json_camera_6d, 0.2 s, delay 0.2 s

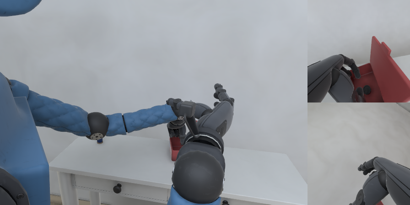R 96 -12 484, -33 -41 85, 94 -20 26, 96, tips 17 -13 122, 29 106 124, 6 107 125, -18 107 121. L 119 173 943, 18 93 33, 23 28 -93, 11, tips 17 -26 108, 25 -63 109, 6 -45 63, -14 -43 56. Camera 536, 2 -94 -33
{"right": {"position": [0.096, -0.012, 0.484], "rotation": [-0.065, -0.887, -0.457, 0.943, -0.204, 0.262], "gripper": 0.096, "thumb": [0.017, -0.013, 0.122], "index": [0.029, 0.106, 0.124], "middle": [0.006, 0.107, 0.125], "ring": [-0.018, 0.107, 0.121]}, "left": {"position": [0.119, 0.173, 0.943], "rotation": [0.958, -0.238, 0.159, 0.226, 0.285, -0.932], "gripper": 0.011, "thumb": [0.017, -0.026, 0.108], "index": [0.025, -0.063, 0.109], "middle": [0.006, -0.045, 0.063], "ring": [-0.014, -0.043, 0.056]}}

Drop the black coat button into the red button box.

{"right": {"position": [0.096, -0.012, 0.484], "rotation": [-0.065, -0.887, -0.458, 0.943, -0.205, 0.261], "gripper": 0.096, "thumb": [0.017, -0.013, 0.122], "index": [0.029, 0.106, 0.124], "middle": [0.006, 0.107, 0.125], "ring": [-0.018, 0.107, 0.121]}, "left": {"position": [0.105, 0.126, 0.918], "rotation": [0.947, -0.286, 0.145, 0.233, 0.306, -0.923], "gripper": 0.019, "thumb": [0.017, -0.021, 0.107], "index": [0.026, -0.071, 0.109], "middle": [0.006, -0.044, 0.073], "ring": [-0.013, -0.040, 0.065]}}
